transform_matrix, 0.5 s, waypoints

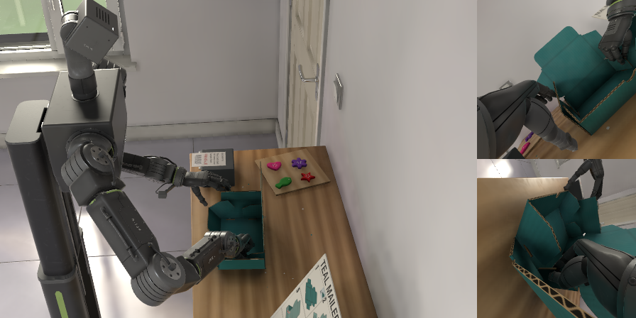R 444 -111 35, 48 -3 -88, 6 100 0, 0, tips 12 33 104, 14 42 105, 5 38 53, -9 36 47, -18 35 43. L 364 123 77, 62 -16 -77, -75 19 -64, 81, tips 13 8 104, 17 -87 105, 3 -86 105, -10 -87 102, -24 -85 87. Base. Camera 363 -1424 1397, 4 80 -60, 100 -6 -2
right matrix: -0.876 0.062 0.477 0.444 0.056 0.998 -0.028 -0.111 -0.478 0.002 -0.878 0.035; gripper: 0.000; thumb: 0.012 0.033 0.104; index: 0.014 0.042 0.105; middle: 0.005 0.038 0.053; ring: -0.009 0.036 0.047; little: -0.018 0.035 0.043
left matrix: -0.245 -0.748 0.617 0.364 -0.970 0.188 -0.156 0.123 0.001 -0.636 -0.772 0.077; gripper: 0.081; thumb: 0.013 0.008 0.104; index: 0.017 -0.087 0.105; middle: 0.003 -0.086 0.105; ring: -0.010 -0.087 0.102; little: -0.024 -0.085 0.087
base: 0.000 0.000 0.000

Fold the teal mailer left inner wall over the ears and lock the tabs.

right matrix: -0.880 0.064 0.471 0.442 0.055 0.998 -0.032 -0.113 -0.472 -0.002 -0.882 0.021; thumb: 0.018 0.067 0.083; index: 0.023 0.007 0.079; ring: -0.008 0.035 0.047
left matrix: -0.195 -0.624 0.756 0.361 -0.981 0.123 -0.151 0.090 0.002 -0.771 -0.636 0.068; index: 0.018 -0.086 0.106; little: -0.023 -0.085 0.087
